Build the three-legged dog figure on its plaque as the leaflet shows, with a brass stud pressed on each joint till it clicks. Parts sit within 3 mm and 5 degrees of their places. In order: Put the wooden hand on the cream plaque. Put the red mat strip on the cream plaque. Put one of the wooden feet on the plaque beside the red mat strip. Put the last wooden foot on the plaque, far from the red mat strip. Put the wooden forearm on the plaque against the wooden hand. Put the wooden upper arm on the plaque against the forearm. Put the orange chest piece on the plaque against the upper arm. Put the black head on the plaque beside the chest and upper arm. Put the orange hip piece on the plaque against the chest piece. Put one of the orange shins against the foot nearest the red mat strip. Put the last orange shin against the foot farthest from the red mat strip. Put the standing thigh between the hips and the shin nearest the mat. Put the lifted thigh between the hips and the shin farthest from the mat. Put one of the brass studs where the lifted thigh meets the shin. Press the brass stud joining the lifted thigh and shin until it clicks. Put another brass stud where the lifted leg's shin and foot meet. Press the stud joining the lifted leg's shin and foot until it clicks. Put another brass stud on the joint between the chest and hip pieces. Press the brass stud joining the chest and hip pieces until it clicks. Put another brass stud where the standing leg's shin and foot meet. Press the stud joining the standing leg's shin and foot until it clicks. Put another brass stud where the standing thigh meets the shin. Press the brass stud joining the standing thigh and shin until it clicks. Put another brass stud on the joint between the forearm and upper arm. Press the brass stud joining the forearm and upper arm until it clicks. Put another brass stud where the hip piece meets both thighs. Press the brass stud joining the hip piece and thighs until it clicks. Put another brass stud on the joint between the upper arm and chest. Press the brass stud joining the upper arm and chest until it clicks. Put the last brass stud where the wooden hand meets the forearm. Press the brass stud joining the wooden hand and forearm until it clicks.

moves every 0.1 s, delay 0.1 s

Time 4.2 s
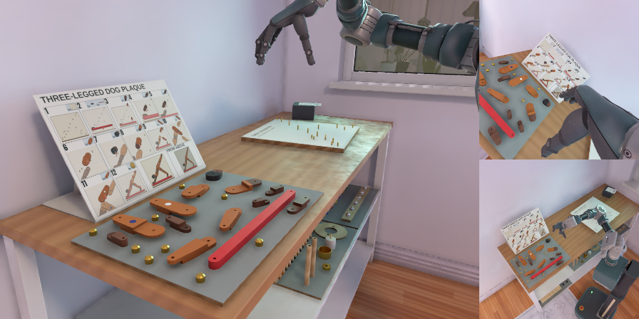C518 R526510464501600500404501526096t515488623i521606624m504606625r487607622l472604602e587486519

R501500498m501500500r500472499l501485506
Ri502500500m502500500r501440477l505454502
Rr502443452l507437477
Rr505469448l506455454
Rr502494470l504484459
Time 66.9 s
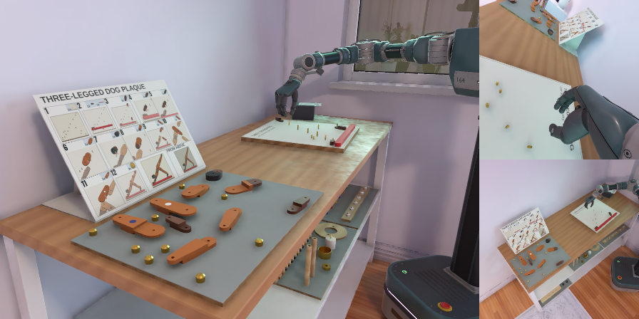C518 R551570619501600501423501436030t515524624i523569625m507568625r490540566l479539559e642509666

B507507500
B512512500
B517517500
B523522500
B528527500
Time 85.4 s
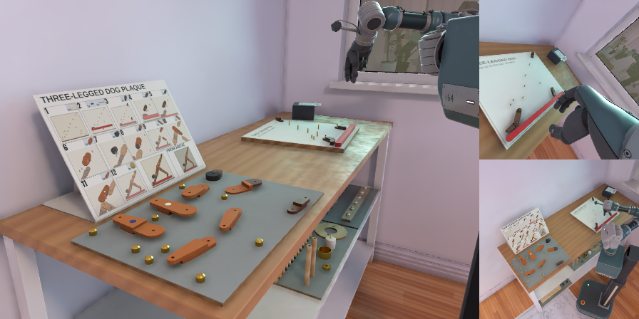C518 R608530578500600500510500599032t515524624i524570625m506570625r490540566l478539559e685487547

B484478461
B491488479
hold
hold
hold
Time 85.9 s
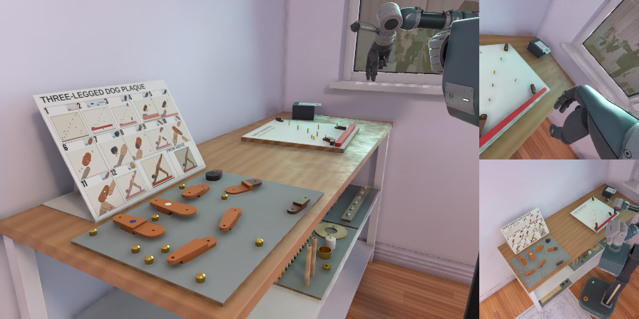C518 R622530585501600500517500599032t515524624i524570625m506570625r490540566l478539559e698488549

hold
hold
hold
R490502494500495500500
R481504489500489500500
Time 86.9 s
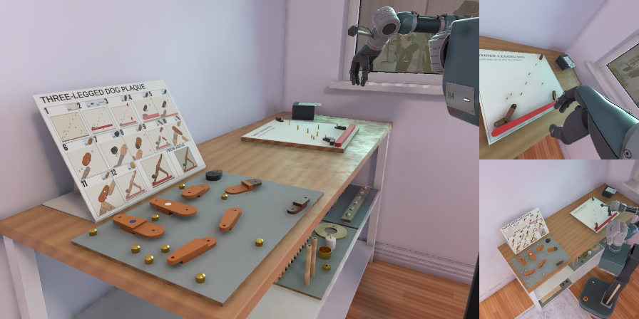C518 R604535575501600500472501596032t515524624i524570625m506570625r490540566l478539559e692490555

R453511474500467501500e485513514
R453511474500467501500
R453511474500467501500
R454511475500468500500
R454511474500468501500
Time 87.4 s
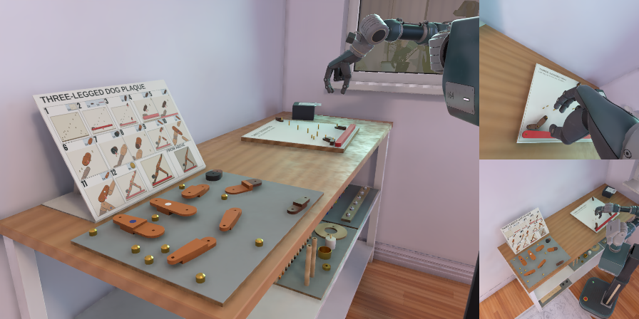C518 R581540563501600500424501565032t515524624i524570625m506570625r490540566l478539559e678495566

R454512473500467501500
R456512472500467501500
R457513470500468500500
R459513467500468500500
R461513464500467501500
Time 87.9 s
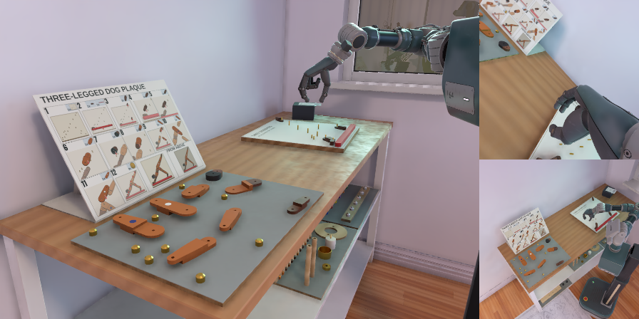C518 R559546548501600500401501513032t515524624i524570625m506570625r490540566l478539559e658499574

R465513462500467501500
R468513459499468501500
R470514457499468500500
R474514455500468500500
R478514453500467501500
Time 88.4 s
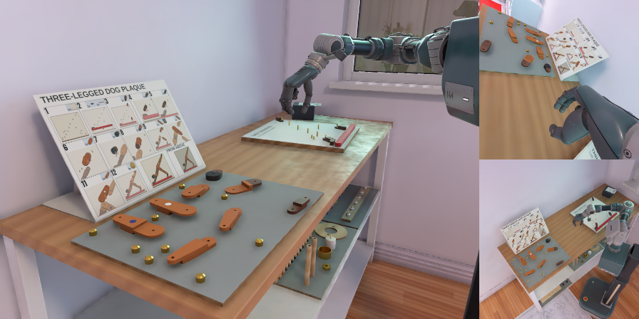C518 R544553528500600499410500457032t515524624i524570625m506570625r490540566l478539559e635507577

R482513451500467501500
R485513450500467501500e460511494
R489513449500468500500
R492512449500468501500
R495513448500467500500
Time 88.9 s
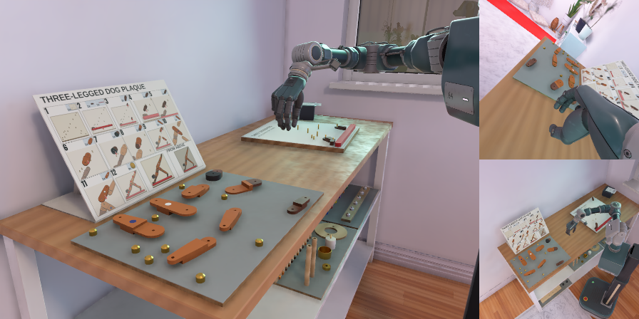C518 R537559503500600499448499415032t515524624i524570625m506570625r490540566l478539559e611514573

R497512449500467501500
R498512448500468500500
R499512448500468500500e459513475
R499512448500467500500e458510471
R499512449500467501500
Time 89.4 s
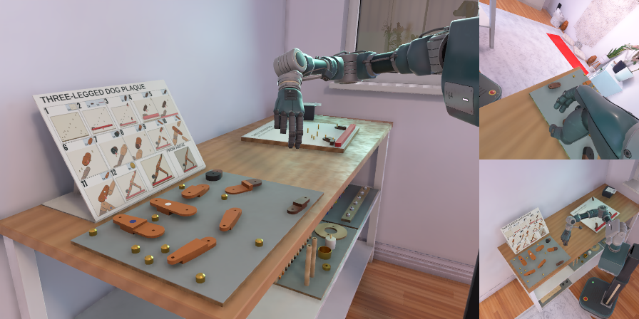C518 R537565477500600499503499400032t515524624i524570625m506570625r490540566l478539559e587521559

R499512448500468501500
R500513448500468500500
R500514448500468500500
R499515450500468501500
R499517456500471501500e474504454
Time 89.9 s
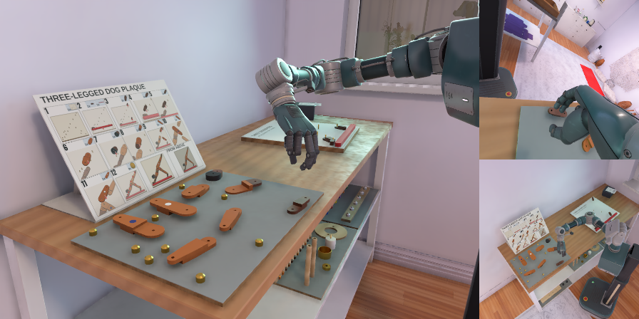C518 R537571451499600498557499418032t515524624i524570625m506570625r490540566l478539559e566527534

R499520465500475500500e481504460
R499521478500482500500
R499520489500490501500
R499513496500496501500
hold
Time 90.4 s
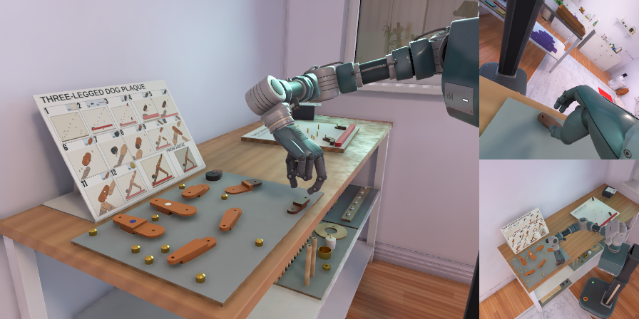C518 R537580441499600498577500437032t515524624i524570625m506570625r490540566l478539559e560530519

R498502499
hold
R498503500
R498510501
R497518503
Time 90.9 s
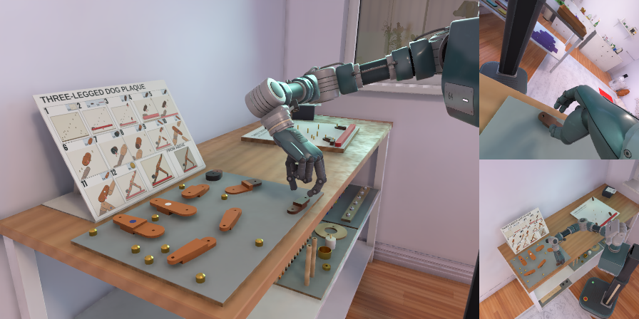C518 R537581441499600498578500437032t515524624i524570625m506570625r490540566l478539559e560531519

R497521502
R498519500
R499512499
R499505499
hold
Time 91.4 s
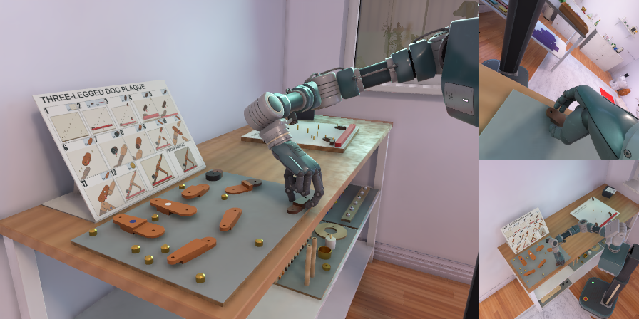C518 R537588442499600498577500437032t515524624i524570625m506570625r490540566l478539559e561534519

hold
hold
hold
R500502500
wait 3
Rt500502500i500498500m500497500
Rt500504500i500495500m500495500
Rm500495500
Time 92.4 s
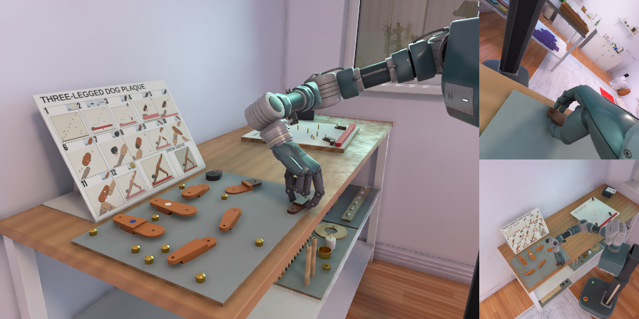C518 R537588442499600498577500437030t515524624i524569625m506568626r490540566l478539559e561534519

Rt500504500i500495500m500494500
Rt500503500i500495500m500494500
Rt500503500i500495500m500497499
Rt500499500i500495500m500500499
Rt501504499i500498499m500496498
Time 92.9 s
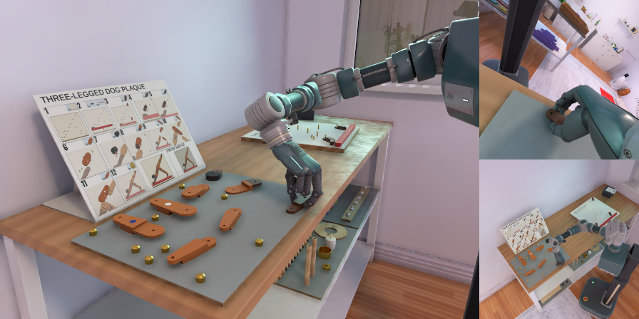C518 R537588442499600498577500437020t515527624i524562626m506563626r490540566l478539559e561534519

Rt501513496i499495498m500492497r500501498l501501498
Rt502522493i498492497m499489496r500500497
R499500499t502524493i498491497m499489496r500500497l501501497
R499490499500501500500t502522493i498490497r500500497
R500479502500503500500r500500497l500500498
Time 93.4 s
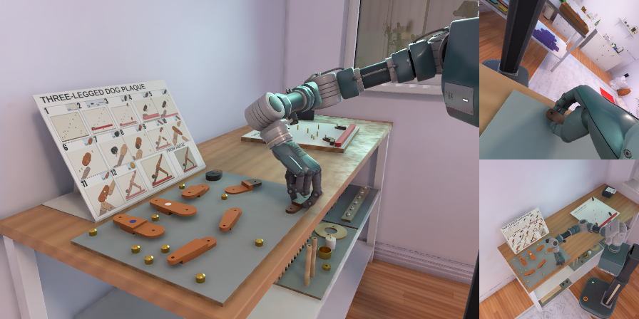C518 R537588442499600498577500437017t515529624i523561625m506562625r490540563l479540557e561534519

R503470514500509500500r500500497l500500498e507484530
R507468528500516499500i499489496r500500497l500500498
R512475544500522499500
R516486555500525499500r500501497l500501498
R518495561500525499500e554493570
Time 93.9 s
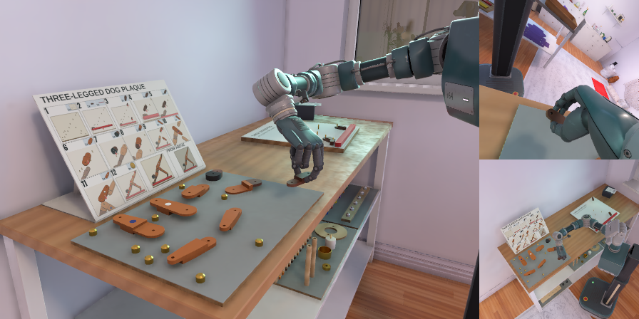C518 R541574456499600499559500420017t515529624i524561625m506562625r490540559l479540554e571528541

R518499561500525499500e560490564
R518501560500525499500i498490496r500501499l500501498e565487557
R518502561500525499500
R517501561500525499500
R518502561500525499500r500501499
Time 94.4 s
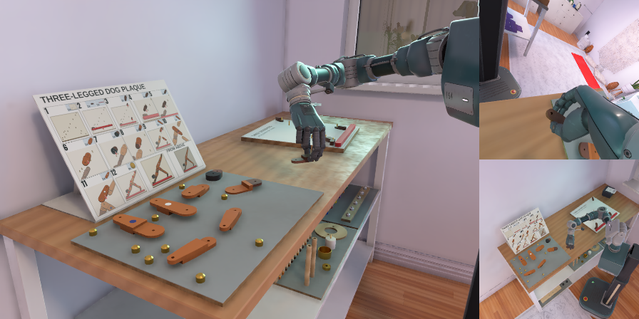C518 R551573487499600498519499402017t515529624i524561625m506562625r490542556l478542551e603522568

R518501561501525499500
R518501562501525499500
R517501561500525499500
R517502561500525499500
R518501561501525499500
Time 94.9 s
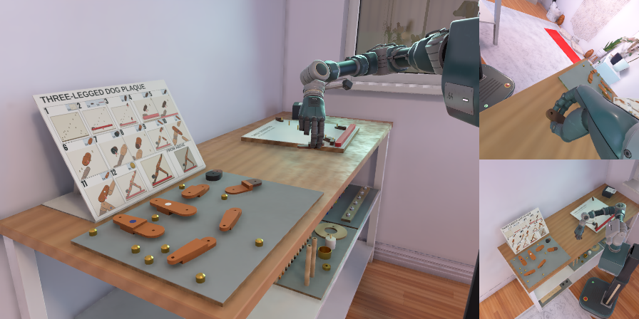C518 R560573519500600499474499403017t515529624i524561625m506562625r490542556l478542551e637509577

R518501561501525500500
R518501561500525500500e552472492
R518501561500525500500e544476489
R517500561500525500500e537481489
R518501561501525499500
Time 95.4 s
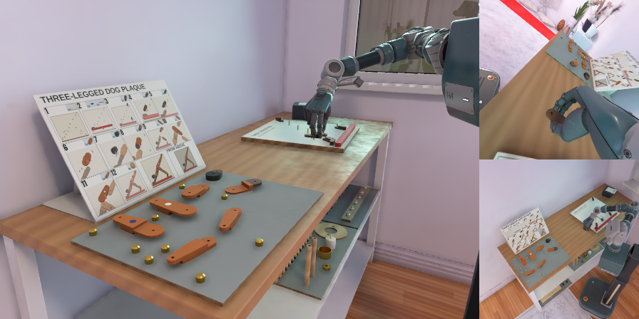C518 R570573551499600499435499424017t515529624i524561625m506562625r490542556l478542551e660496573

R517501560501525500500
R518503559500525499500
R515503554500522499500
R513505545500519499500
R508508530501513500500
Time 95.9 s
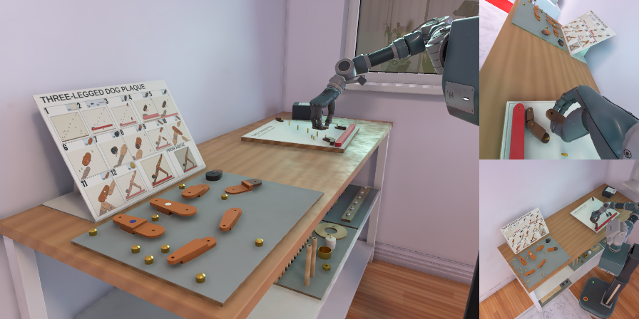C518 R580574581500600499410500457017t515529624i524561625m506562625r490542556l478542551e669491570

R504511517501507500500
R500508507501503500500
hold
hold
hold
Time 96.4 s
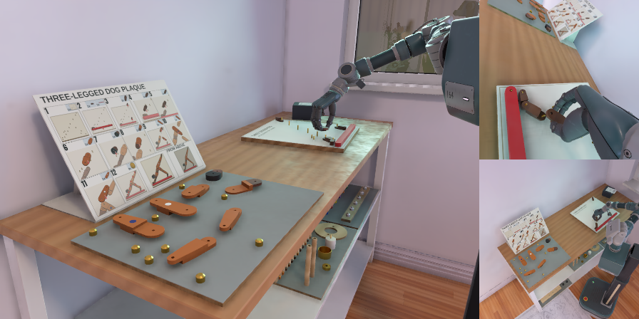C518 R582577588500600500406500467017t515529624i524561625m506562625r490542556l478542551e669491570

hold
hold
R498500498t501522493
hold
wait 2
R499502497
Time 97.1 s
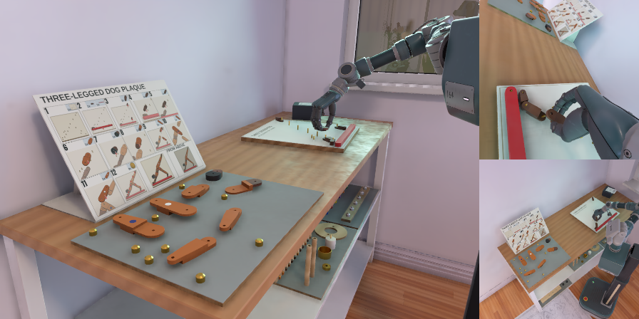C518 R582577588500600500406500466017t514529624i524560625m506562625r490542556l478542551e669491570

R499505496500499500500
hold
R499502498
hold
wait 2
R499501499500501500500
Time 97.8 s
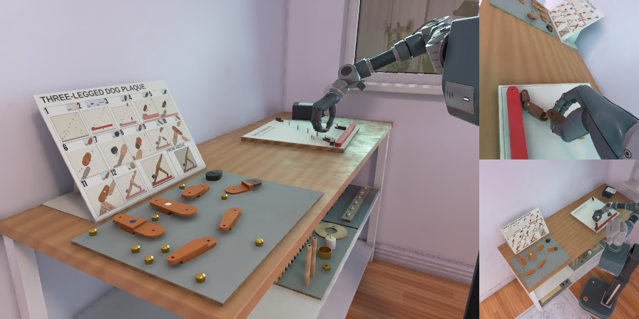C518 R582578587500600500406500466017t514529624i524560625m506562625r490542556l478542551e669492570

R499502499
R499505499
R498508499
R498510499
R499512499
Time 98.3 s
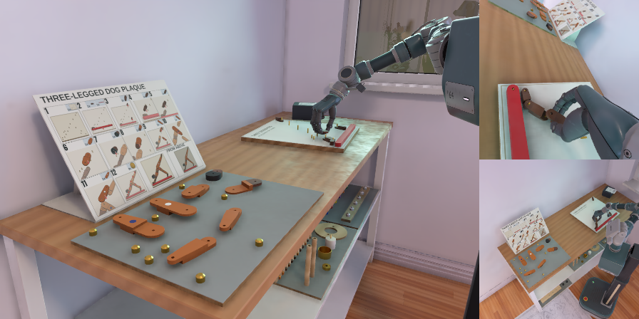C518 R582581587499600500406499466017t515529624i524560625m506562625r490542556l478542551e668493570

R499511499
R498510498
R498507499
hold
hold
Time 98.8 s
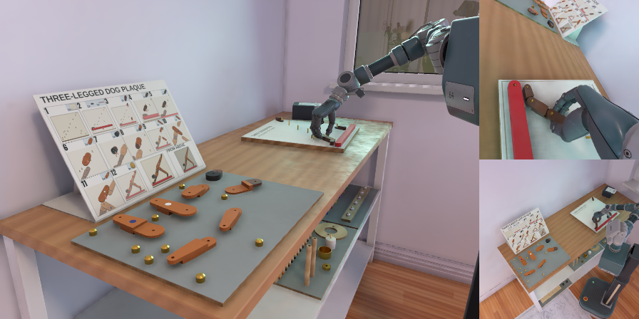C518 R582585587499600500406499467017t515529624i524560625m506561625r490542556l478542551e667494571

Rt501517495i498493498m500492497
Rt500506498i499498499m500497499
Rt500499500i500501500m500501500
Rt500499500i501501500
Rt500499500i501502500m500502500
Rt500498500i500502500m500502500
Rt500494500i500506500m500507500r500499502l500499501
Rt500488500i500512500m500512500r500497503
